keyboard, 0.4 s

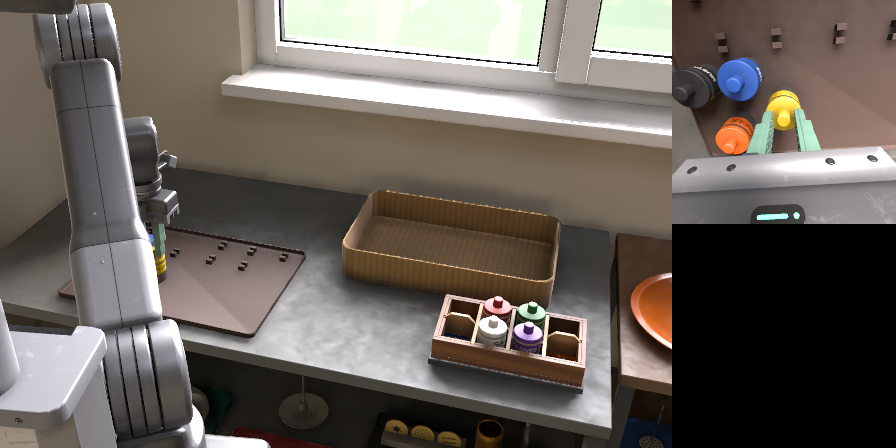R -346 785 1218, 0 100 0, 96 0 -29, 24. Base. Camera 858, 0 51 86, 100 0 0

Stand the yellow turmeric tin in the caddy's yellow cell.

> r9 w1 x24
